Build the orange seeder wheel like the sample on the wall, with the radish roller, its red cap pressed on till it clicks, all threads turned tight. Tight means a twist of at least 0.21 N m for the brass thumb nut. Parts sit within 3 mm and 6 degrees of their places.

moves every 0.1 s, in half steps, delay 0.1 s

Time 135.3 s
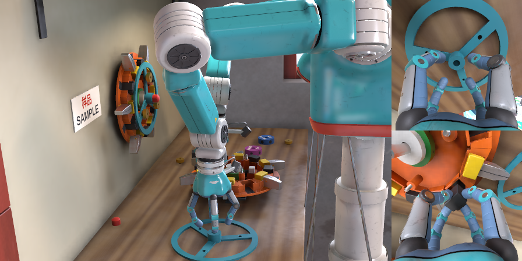C517 R507625565490599509432500427021t500482623i520500623m500517623r480500623e531537621 L508638513500600500600500504050t500532623i532500624m500469623r469500623e497528470

R502498500i483498492r517498492
R504500499i483498492r517498492
R507504496i483498492r517498492
R505506497i483498492r517498492
R504508499i483498492r517498492
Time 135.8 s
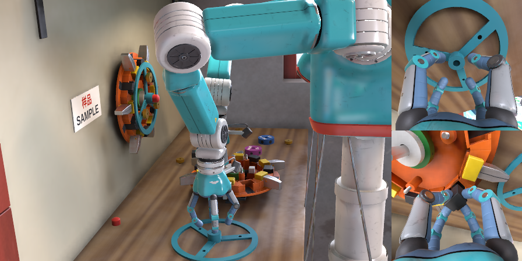C517 R508626564490599509432500427021t500482623i520500623m500517623r480500623e532538620 L508638513500600500600500504050t500532623i532500624m500469623r469500623e497528470

R505506497i483498492r517498492
R507504494498500499500i483498492r517498492
R500506500492500492500i483498492r517498492
R495512505484500485500i483498492r517498492
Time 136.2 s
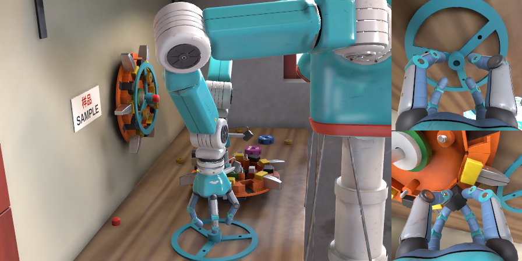C517 R509627564491599508432500427021t500482623i520500623m500517623r480500623e532539620 L508638513500600500600500504050t500532623i532500624m500469623r469500623e497528470

R497510505487500489500i483498492r517498493
R500502500495500495500i483498492r517498493
Ri483498492r517498492
Ri483498492r517498492
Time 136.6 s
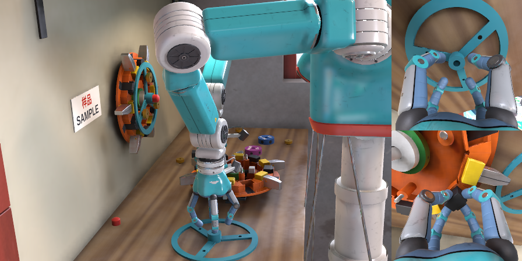C517 R508629565498600501431499427021t500482623i520500623m500517623r480500623e533542624 L508638513500600500600500504050t500532623i532500624m500469623r469500623e497528470

R502498500i483498492r517498492
R500504500498500499500i483498492r517498492
R500510500497500495500t500510496i487498495m500488494r513498495
Rt500503499i495499499m500496499r505499499
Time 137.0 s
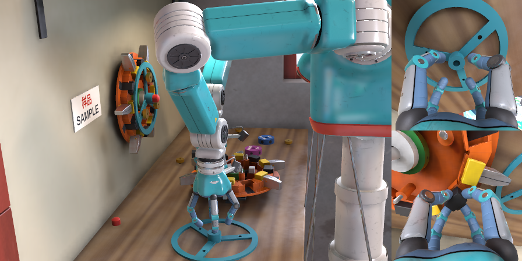C517 R508630565499600500431499427021t500482623i520500623m500517623r480500623e533543624 L508638513500600500600500504050t500532623i532500624m500469623r469500623e497528470

R502502500t500499500i501500500m500501500r499500500
Rt500498500i502500500m500502500r498500500
Rt500497499i503500499m500503499r497500499
Rt500496500i504500500m500504500r496500500
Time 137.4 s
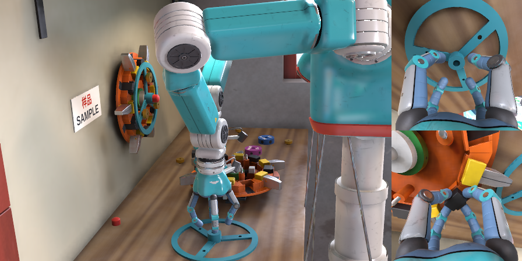C517 R508631565500600499431500427026t500480624i522500623m500519623r478500623e533544624 L508638513500600500600500504050t500532623i532500624m500469623r469500623e497528470

R502496500t500495500i504500500m500505500r495500500
R502480500t500497500i502500500m500505500
R501460504t500496500i503500500m500505500r496500500
R499440521t500491500i509500500m500510500r492500500
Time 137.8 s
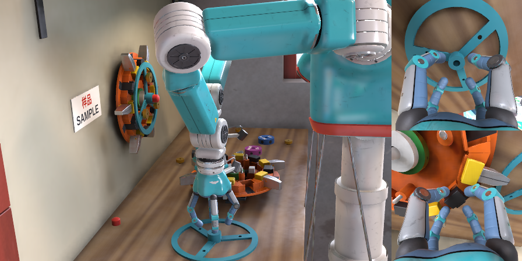C517 R508627565500600499431500427037t500475623i526500623m500525623r473500623e533542625 L508638513500600500600500504050t500532623i532500624m500469623r469500623e497528470

R496432542500502500500i508500500
R491454572500504500500r495500500e511458563
R489482597500504500500
R488500608500506500500
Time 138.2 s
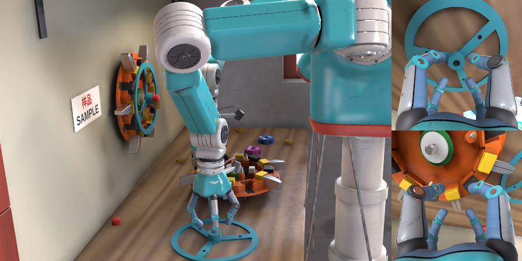C517 R506618576500600499430499428052t500467623i533500623m500533623r467500623e534535634 L508638513500600500600500504050t500532623i532500624m500469623r469500623e497528470

R488508610500506500500m500501500
R488508608502504500500
R488508608502504500500
R486508609502506500500e537494557
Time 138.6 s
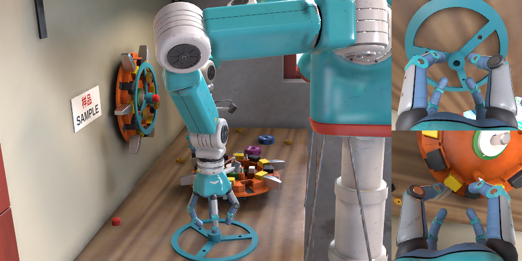C517 R503620603500600500427500431054t500466623i534500623m500534623r466500623e543533654 L508638513500600500600500504050t500532623i532500624m500469623r469500623e497528470

R486508611500506500500e538494553
R488506608500506500500e536496547
R488506608
R488508608502504500500
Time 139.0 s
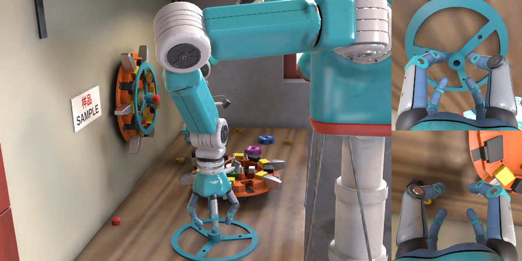C517 R500622627500600499425500434054t500466623i534500623m500534623r466500623e551533664 L508638513500600500600500504050t500532623i532500624m500469623r469500623e497529470

R487510606502506501500
R488526594
R492542574500504500500
R496546542
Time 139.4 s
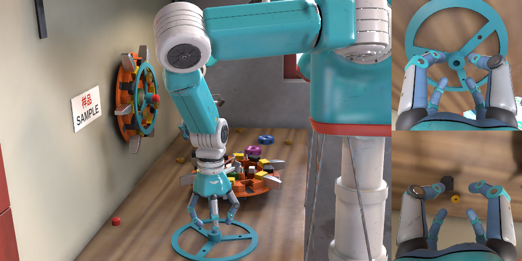C517 R497627646500600500423500437054t500466623i534500623m500534623r466500623e555536668 L508638513500600500600500504050t500532623i532500624m500469623r469500623e497528470

R499536515
R500518500
R502504500
hold
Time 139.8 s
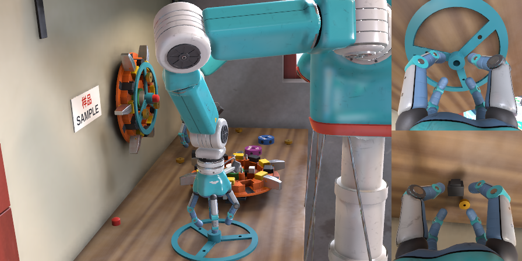C517 R497634649500600500422500437054t500466623i534500623m500534623r466500623e555542667 L508638513500600500600500504050t500532623i532500624m500469623r469500623e497528470

hold
R504514499
R506532501500498502500t500505500i496500500m500496500r504500500e494516491
R506540501t500506500i495500500r505500500
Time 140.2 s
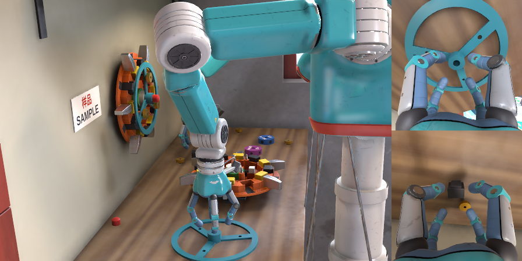C517 R497636650500600500422500437054t500466623i533500623m500534623r466500623e555542667 L508638513500600500600500504050t500532623i532500624m500469623r469500623e497528470

R502534500500498500500t500506500i495500500m500495500r505500500
R504520499t500506500i495500500m500495500r505500500
Rt500506500i495500500m500496500r505500500
Rt500506500i495500500m500495500r505500500
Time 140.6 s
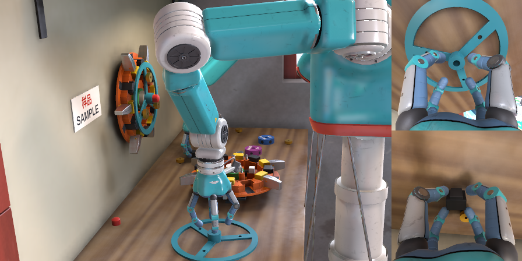C517 R498643650500600500423500436040t500475623i528500623m500528623r472500623e554547665 L508638513500600500600500504050t500532623i532500624m500469623r469500623e497528470

Rt500506500i495500500m500496500r505500500
R500496500t500506500i495500500m500495500r505500500
Rt500500499i497500500m500495500r503500500
Rt500503498i496500498m500497499r504500498
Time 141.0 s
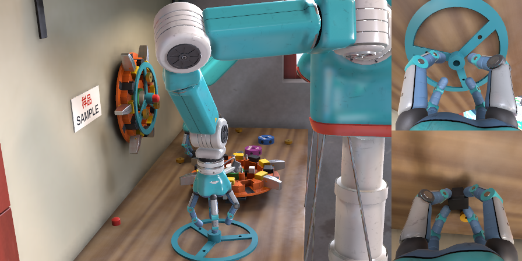C517 R498643650500600500423500436030t500480624i524500624m500524623r476500624e555547665 L508638513500600500600500504050t500532623i532500624m500469623r469500623e497528470

Rt500507496i489500495m500491496r510500495
Rt500512495i483500492m500486493r515500493
Rt500512495i481500492m500485493r516500493
R502494500t500510496r513500495
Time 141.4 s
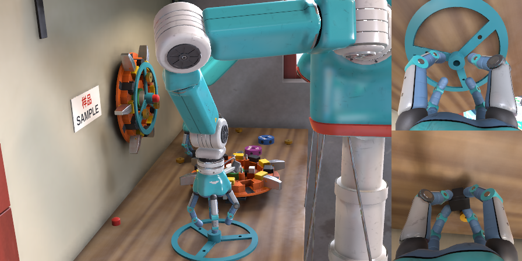C517 R498643650500600500423500436025t500483622i523500623m500522622r481500621e554547665 L508638513500600500600500504050t500532623i532500624m500469623r469500623e497528470

R502478500i482500492r511500496
R501458498m501486494r510500496
R506432490502504500500m501486494
R510412481502508500500m501486494
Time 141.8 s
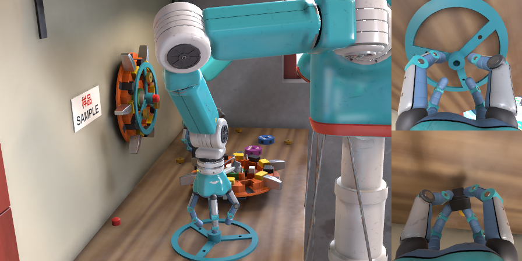C517 R498637649500600500423500437025t500483622i524500623m500521622r482500621e555544666 L508638513500600500600500504050t500532623i532500624m500469623r469500623e497528470

R517408459500516498500m502486494
R525418436499524496500m502486494e499440504
R533438416501532496500m502486494
R536458405503536495500m503486494
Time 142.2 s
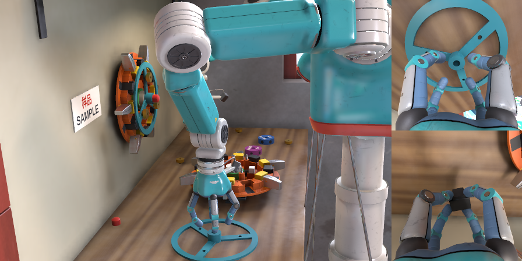C517 R502619639501600501415502448025t500483622i524500623m500521622r482500621e556531670 L508638513500600500600500504050t500532623i532500624m500469623r469500623e497528470

R541476397503538495500i481500491m503486494r509500496
R540484395501540496500m503486494
R540488395501540496500t501508496m504486494e464498462
R540488395503540497500t501508496m504486493e460496454
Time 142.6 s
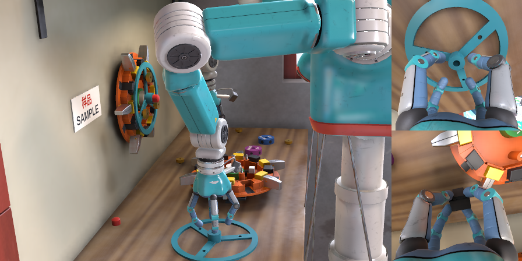C517 R510614617505600502404505474025t500483622i523500623m500521622r482500622e551527664 L508638513500600500600500504050t500532623i532500624m500469623r469500623e497528470

R540488395503540497500t501508496m504486493e458498448
R540486395503540495500t501508496m504486494e458500440
R540488395503540495500t501508496m504486494r508500497
R540488395503540497500t501508496m504486494
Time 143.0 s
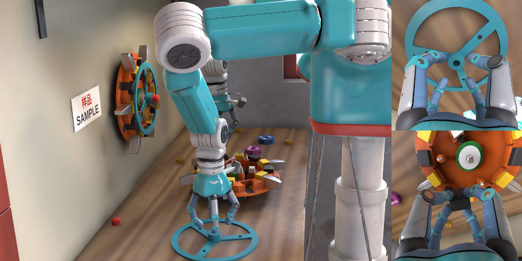C517 R518612594509600503400509503024t500483622i523500623m500521622r482500622e542527653 L508638513500600500600500504050t500532623i532500624m500469623r469500623e497528470

R540488395505542497500t501508496m504486494
R541490397505540497500t501508496m505486494
R536502405505536497500t501508496m505486494
R532518414503534497500t501508496m505486494e479522423
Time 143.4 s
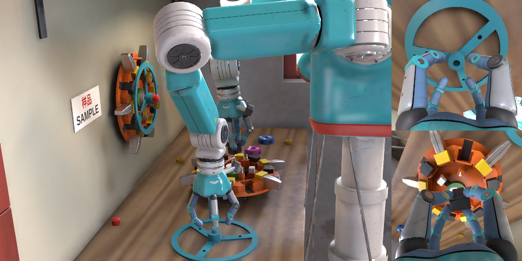C517 R527611572512599504406510532025t500483622i523500623m500521622r481500622e535529637 L508638513500600500600500504050t500532623i532500624m500469623r469500623e497528470

R525538436502524500500t501508496i480501491m505486494r507501497
R518550463502514500500t501508496m505486493
R508548484500508500500t501508496m505486493
R505540495t501508496m505486493
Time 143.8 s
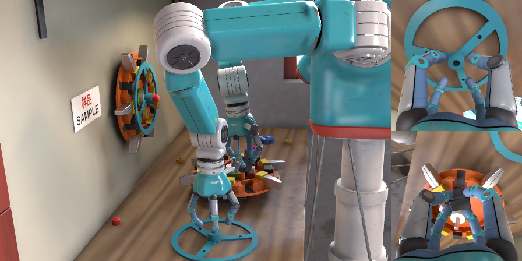C517 R531620560514599504412510547025t500483622i523500623m500521622r481500622e532536623 L508638513500600500600500504050t500532623i532500624m500469623r469500623e497529470

R501522498t501508497m506486494r507501498
Rt501508496m506486494
Rt501508496i480501490m506486494r506501498
Rt501508496m506486494
